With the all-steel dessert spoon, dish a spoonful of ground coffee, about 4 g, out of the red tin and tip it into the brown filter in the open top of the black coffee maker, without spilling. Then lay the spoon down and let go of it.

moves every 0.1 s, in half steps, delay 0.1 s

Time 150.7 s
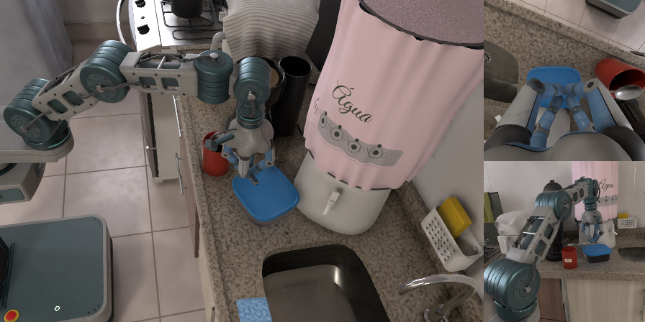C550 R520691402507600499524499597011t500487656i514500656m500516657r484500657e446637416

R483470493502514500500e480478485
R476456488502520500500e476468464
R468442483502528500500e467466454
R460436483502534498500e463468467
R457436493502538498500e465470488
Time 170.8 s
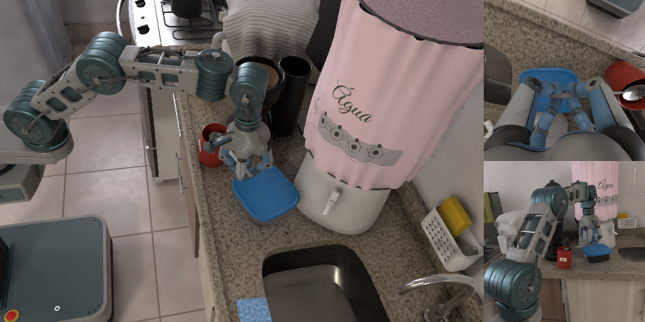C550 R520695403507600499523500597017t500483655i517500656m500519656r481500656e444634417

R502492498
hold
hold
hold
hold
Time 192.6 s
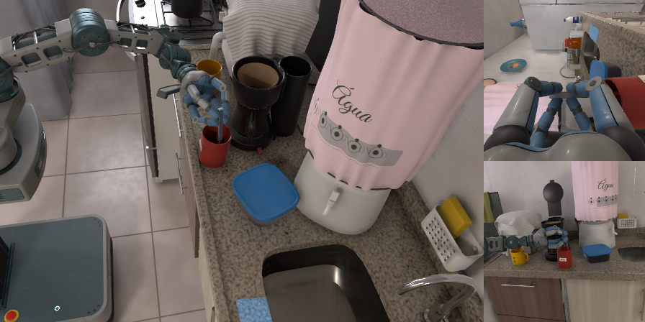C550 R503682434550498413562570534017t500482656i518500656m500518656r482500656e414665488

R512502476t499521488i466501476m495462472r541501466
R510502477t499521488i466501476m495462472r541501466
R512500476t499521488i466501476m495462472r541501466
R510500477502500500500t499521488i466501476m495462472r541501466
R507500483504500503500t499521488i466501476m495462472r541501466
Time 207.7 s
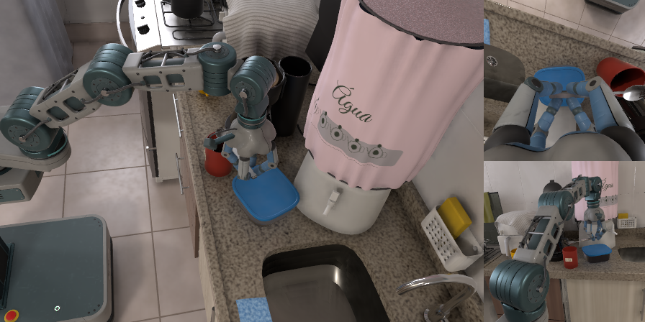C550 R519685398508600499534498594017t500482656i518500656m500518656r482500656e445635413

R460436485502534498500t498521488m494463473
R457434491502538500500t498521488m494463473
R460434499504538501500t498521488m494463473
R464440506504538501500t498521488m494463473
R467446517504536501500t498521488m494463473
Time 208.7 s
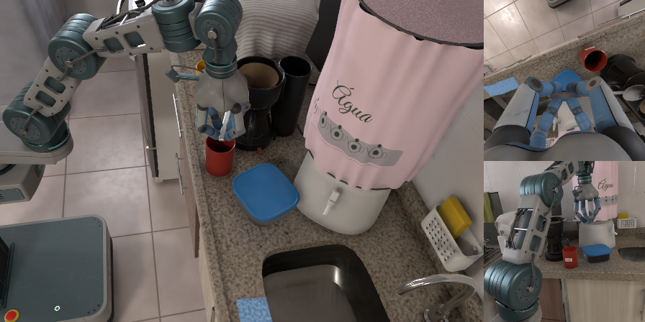C550 R503660406509600499584493554017t500482656i518500656m500518656r482500656e433624419

R498494559504526501500t498521488m494463473
R502498559504524501500t498521488m494463473
R502500561504524501500t498521488m494463473
R504502560504524501500t498521488m494463473
R505502558502522498500t498521488m494463473
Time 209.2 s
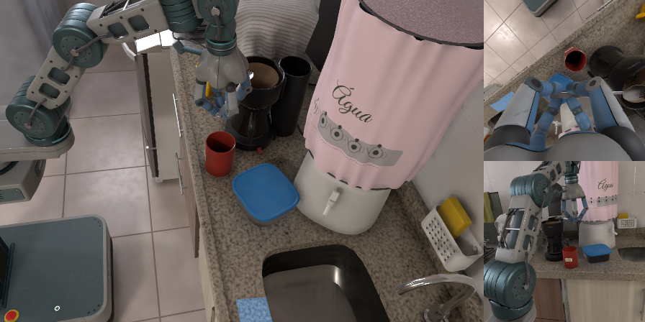C550 R504659422508600500594492533017t500482656i518500656m500518656r482500656e433624428

R508504552503516496500t498521488m494463473
R509504544503510494500t498521488m494464473
R517504529502502490500t498521488m494464473
R521506518500494488500t498521488m494464473
R524506504498488486500t498521488m494464473
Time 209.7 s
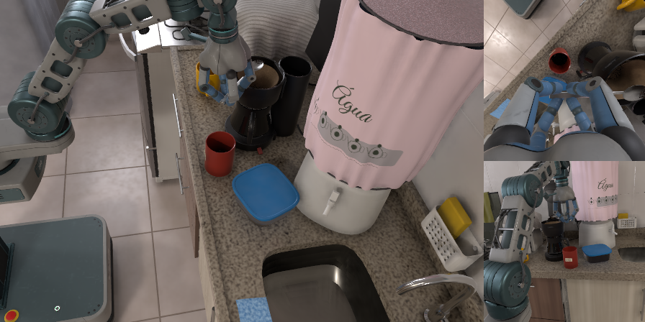C550 R507660431515599501595486527017t500482656i518500656m500518656r482500656e431623433

R525506496499484484500t498521488m494464473
R526506490497482483500t498521488m494464473
R524504488497482483500t498521488m494464473e496496453
R522502489496482485500t498521488m494464474e498504441
R520502489494482485500t498521488m494464474e490506440
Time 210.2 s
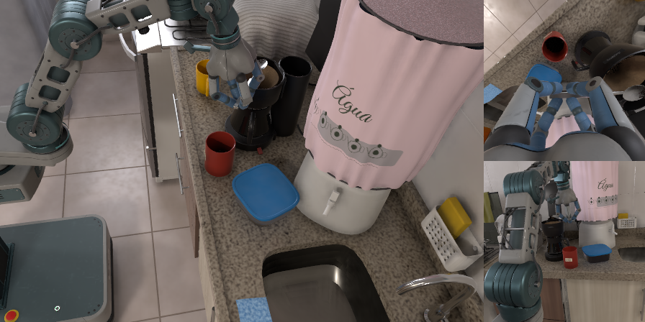C550 R514662429528596501587474542017t500482656i518500656m500518656r482500656e429622425

R525498494493478481500t498521488m494464473e485500447
R533496497492474476500t498521488m494464473
R535494498492472474500t498521488m494464474
R535492498490474474500t498521488m494464474
R531490499490476472500t498521488m494464474
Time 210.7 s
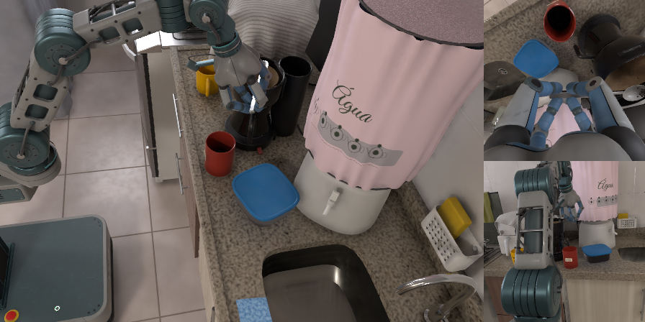C550 R523661427546589501570463561017t500482656i518500656m500518656r482500656e424621415

R528490503489478470500t498521488m494464474
R520492501491484468500t498521488m494464474
R514492502493488466500t498521488m494464474
R502490498493492468500t498521488m494464474
R491484490490494474500t498521488m494464474
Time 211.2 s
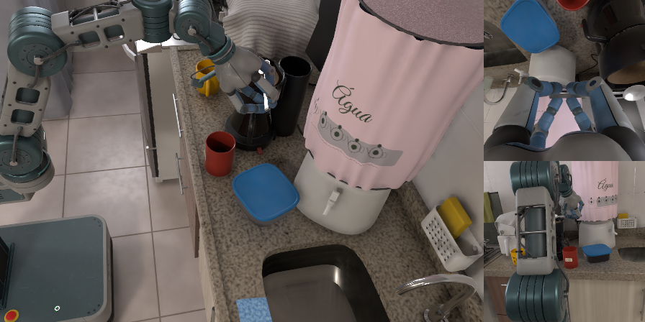C550 R528658426570571500548452574017t500482656i518500656m500518656r482500656e414617409

R483472483486496486500t498521488m494464474
R474462471480498497500t498521488m494464474
R469452464475500506500t498521488i466500475m494464474
R466446458469502513500t498521488m494464474
R466446460467502517500t498521488m494464474
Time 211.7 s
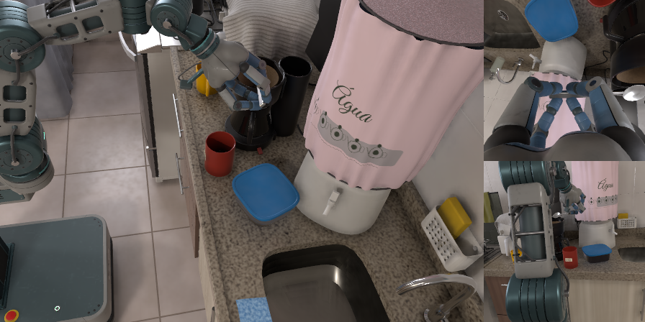C550 R520647417569571486547470583017t500482656i518500656m500518656r482500656e408615410

R468450462466502519500t498521488m494464474
R469464466466502519500t498521488m494464474
R474480475466502519500t498521488m494464474
R480500485465502516500t498521488m494464474
R485516493464504518500t498521488m494464474
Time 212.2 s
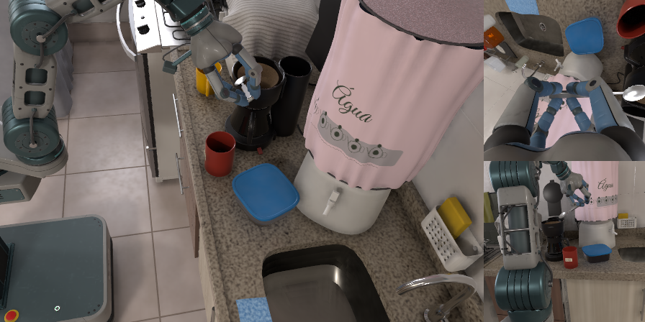C550 R514640409560573467549499587017t500482656i518500656m500518656r482500656e415616426

R490530498464504518500t498521488m494464474
R495540507466504519500t498521488m494464474e525512567
R498544510467502517500t498521488m494464474e523512567
R501546516465502516500t498521488m494464474e525516567
R505548519465502516500t498521488m494464474e530520566
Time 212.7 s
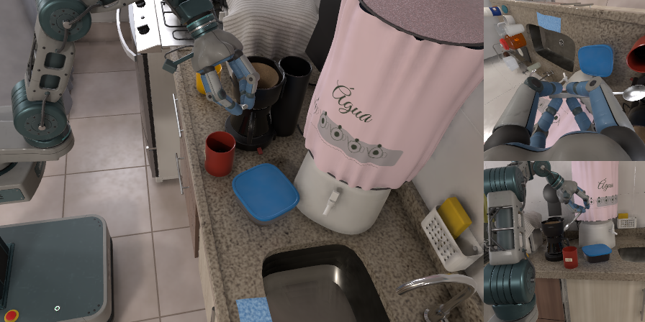C550 R512650410548568445548533582017t500482656i518500656m500518656r482500656e422619441

R507550521467502517500t498521488m494464474e532524564
R507546521471502515500t498521488m494464474e531528558
R505540519476502512500t498521488m494464474e526526551
R504528513482500509500t498521488m494464474e518520537
R503518509489500506500t498521488m494464474e510514524
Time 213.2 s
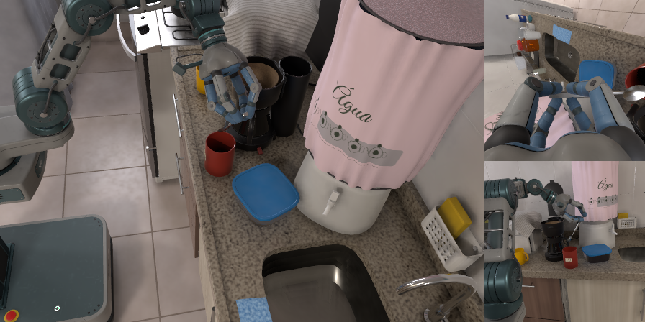C550 R513660414539558429543557570017t500482656i518500656m500518656r482500656e428625455

R501508504493500503500t498521488m494464474
R500504500t498521488m494464474
Rt498521488m494464474
Rt498521488m494464474
Rt498521488m494464474
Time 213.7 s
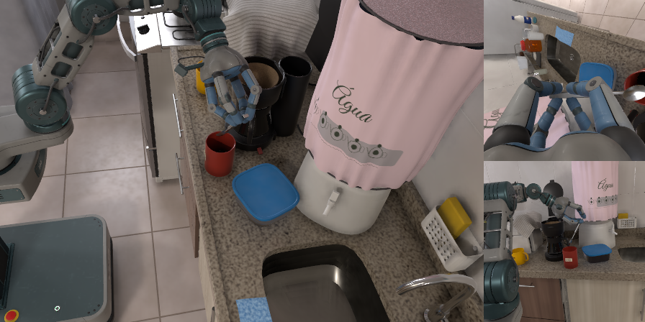C550 R513661414538557427542560569017t500482656i518500656m500518656r482500656e429626456

R497506506494500497500t498521488m494464474
R491516519482500489500t498521488m494464474e481498531
R488534533470502483500t498521488m494464474e477506555
R485552540467500480500t498521488m494464474e487518567
R488566536467500480500t498521488m494464474e503534567
R487572532468500483500t498521488m494464474
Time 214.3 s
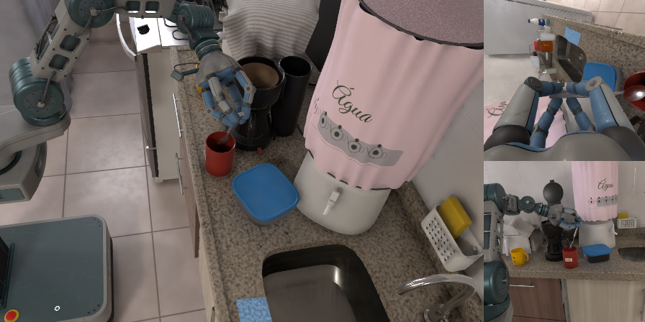C550 R511669420544536418550567555017t500482656i518500656m500518656r482500656e426629469

R491568529472500485500t498521488m494464474
R493558519481500491500t498521488m494464474
R495542507491500494500t498521488m494464474
R498524502498500500500t498521488m494464474
R501512496507500505500t498521488m494464474
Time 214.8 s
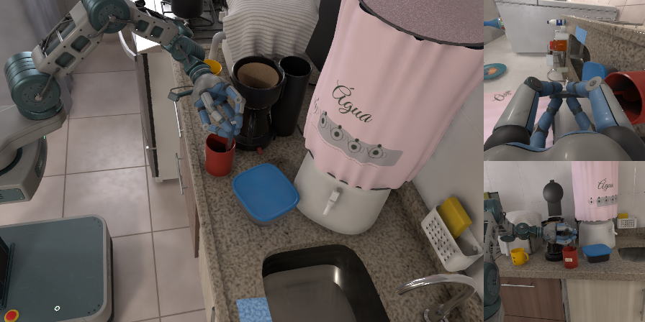C550 R509683425546517413556570543017t500482656i518500656m500518656r482500656e431639477

R504508488516502511500t498521488m494464474
R505504481524502514500t498521488m494464474
R505504483526500514500t498521488m494464474
R503506484526498514500t498521488m494464474
R502508486526500514500t498521488m494464474
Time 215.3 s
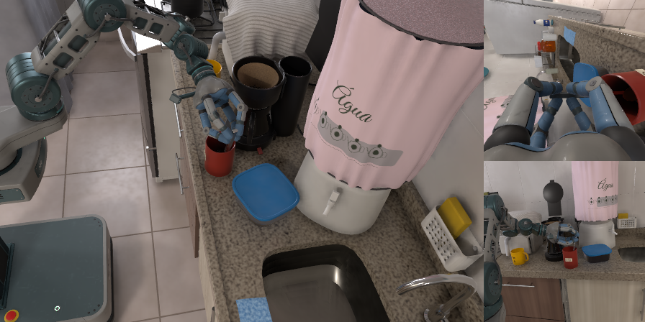C550 R510686422543538418549567556017t500482656i518500656m500518656r482500656e428632470

R502508486524500514500t498521488m494464474
R502510490522500512500t498521488m494464474
R499508494519500509500t498521488m494464474
R500506498515500509500t498521488m494464474
R500502498511500508500t498521488m494464474
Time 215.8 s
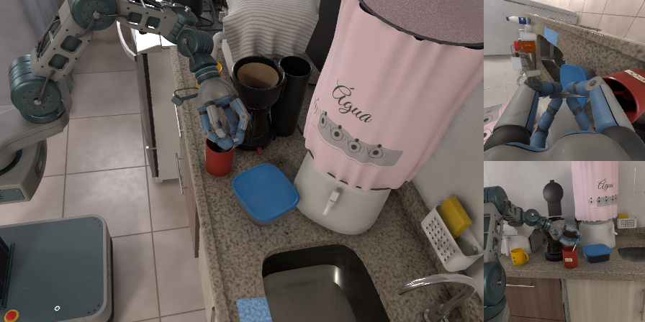C550 R510688420538556426543560567017t500482656i518500656m500518656r482500656e427628464

R503496494511500506500t498521488m494464474
R508490487513500506500t498521488m494464474
R512486478519500509500t498521488m494464474
R517484470524500514500t498521488m493464474
R517486468528500515500t498521488m493464474
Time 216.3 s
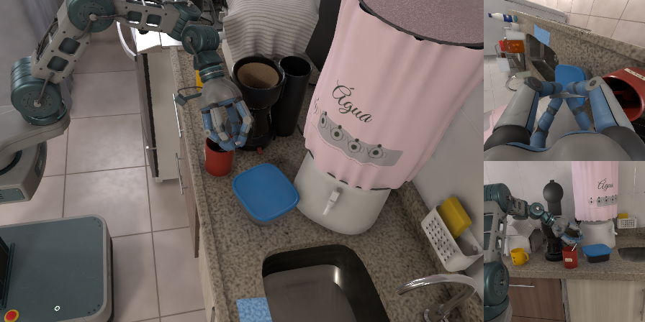C550 R512687417534567434539554574017t500482656i518500656m500518656r482500656e429626457

R519492469530498517500t498521488m493464474
R518500466534498518500t498521488m493464474
R518508464536500518500t498521488m493464474
R516514466536500518500t498521488m493464474
R515518472534500516500t498521488m493464474
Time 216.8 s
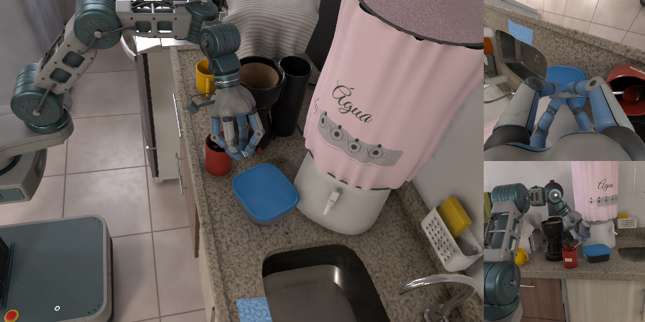C550 R516687409522587456532537588017t500482656i518500656m500518656r482500656e439631443

R512516476535500512500t498521488m493464474
R510516477533498510500t498521488m493464474e517512446
R507516481531498507500t498521488m493464474e509510457
R506514487527498507500t498521488m493464474
R508512489523498506500t498521488m493464474
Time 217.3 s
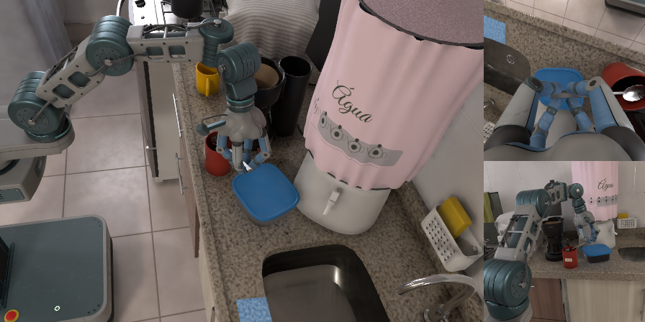C550 R519692404513598482528514595017t500482656i518500656m500518656r482500656e445636431

R508512487521498506500t498521488m493464474
R510512488519500505500t498521488m493464474
R508506487513500504500t498521488m493464474
R506496487508500501500t498521488m493464474
R506486489t498521488m493464474
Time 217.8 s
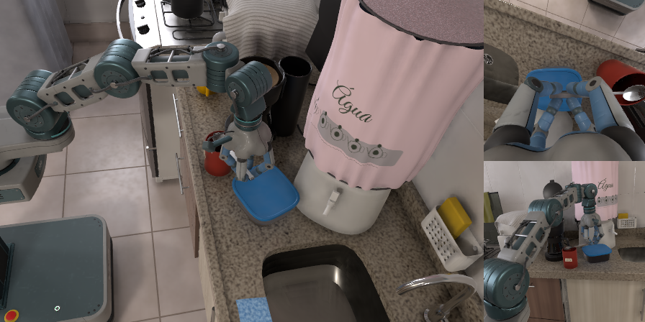C550 R520694401508600498526500596017t500482656i518500656m500518656r482500656e450643424

R508482491t498521488m493464474
R505484493502500500500t498521488m493464474
Rt498521488m493464474
Rt498521488m493464474
Rt498521488m493464474
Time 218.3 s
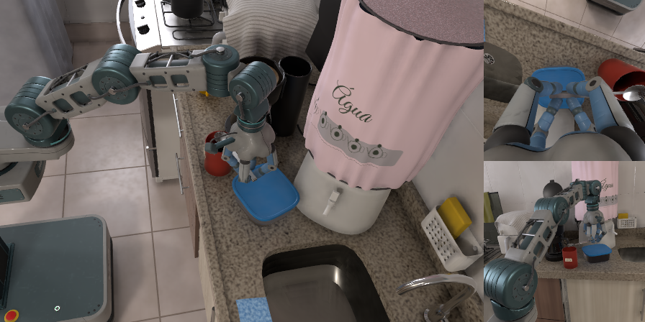C550 R521691400508600499526499597017t500482656i518500656m500518656r482500656e450642420

Rt498521488m493464474
Rt498521488m493464474
Rt498521488m493464475
R498498500t498521488m493464475
R496492497500504500500t498521488m493464474
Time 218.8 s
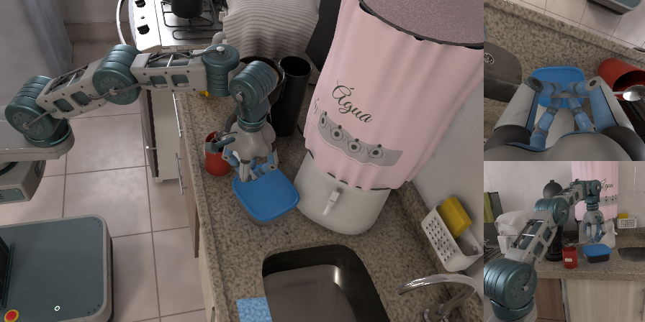C550 R521691400509600499526499597017t500482656i518500656m500518656r482500656e450642420

R493482495500508498500t498521488m493464474
R486466489500512498500t498521488m493464475
R478452488502518498500t498521488m493464475
R470438485502526498500t498521488m493464475e457448468
R466430486502530498500t498521488m493464475e455452468
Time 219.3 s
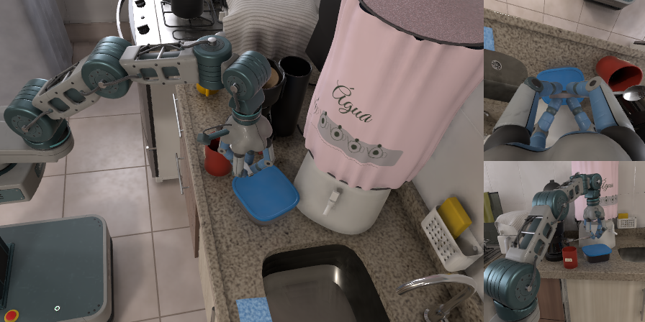C550 R517682397510599498539498592017t500482656i518500656m500518656r482500656e443633416

R461428491504532499500t498521488m493464475e464466482
R464430498504536499500t498521488m493464475
R468440511504536501500t498521488i466499475m493464475
R469448517506536501500t498521488i466499475m493464475
R473456526506536499500t498521488i466499475m493464475
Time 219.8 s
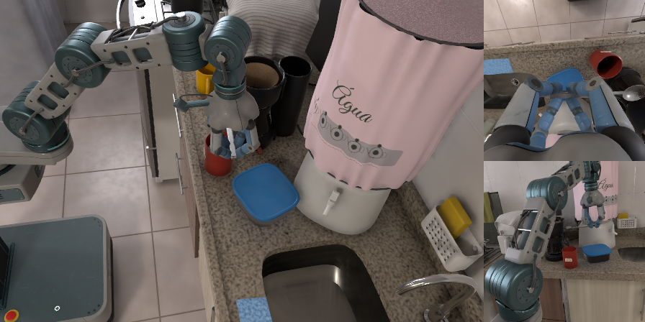C550 R508665398511599498566494575017t500482656i518500656m500518656r482500656e436626415

R480466537504536501500t498521488i466499475m493464475
R486476548504532501500t498521488i466499475m493464475
R493484554504530501500t498521488i466499475m493464475
R497490556506528501500t498521488i466499475m493464475
R500496559504526501500t498521488i466499475m493464475
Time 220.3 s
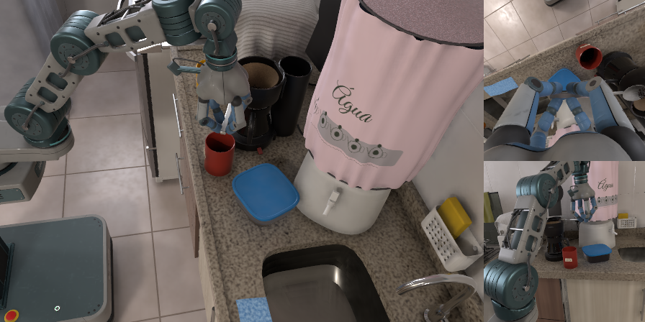C550 R505659410510599499585492552017t500482656i518500656m500518656r482500656e433625423

R502500561504526501500t498521488i466499475m493464475
R502502561504526501500t498521488i466499475m493464475
R502502559504524499500t498521488i466499475m493464475
R505504558504522499500t498521488i466499475m493464475
R508504548505516495500t498521488i466499475m493464475
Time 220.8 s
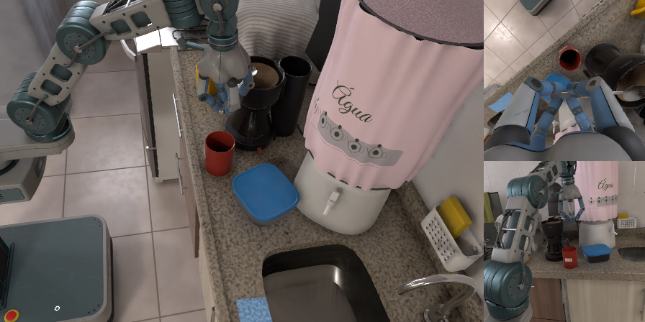C550 R505659426511599500594490532017t500482656i518500656m500518656r482500656e433625431

R514506535504506490500t498521488i466499475m493465475
R521506520500494486500t498521488i466499475m493465475
R527508507499486482500t498521488i466499475m493465475
R531506497497480479500t498521488i466499475m493465475e499494496
R528506488495480481500t498521488i466499475m493465475e515506480
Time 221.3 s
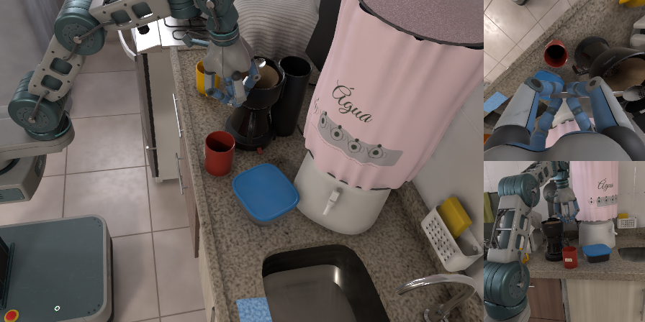C550 R512661431523597502590478536017t500482656i518500656m500518656r482500656e431623434

R527504486493480481500t498521488i466499475m493465475r541499466e530522477
R530504489491478478500t498521488i466499475m493465475r541499466e540536480
R534502493490474476500t498521488i466499475m493465475r541499466e536544478
R534502493490474476500t498521488i466499475m493465475r541499466e528550476
R531498495488476476500t498521488i466499475m493465475r541499466e514552476
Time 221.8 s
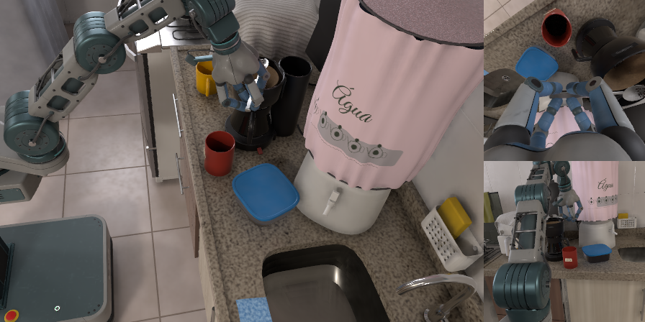C550 R521661428542591501575464556017t500482656i518500656m500518656r482500656e439632428

R531494499488476474500t498521488i466499475m493465475r541499466e508552479
R526492500488478472500t498521488i466499475m493465475r541499466e501558482
R521492497489484470500t498521488i466499475m493465475r541499466e491564482
R515494496491488470500t498521488i466499475m493465475r541499466e467560468
R507492497493490470500t498521488i466499475m493465475r541499466e441548454
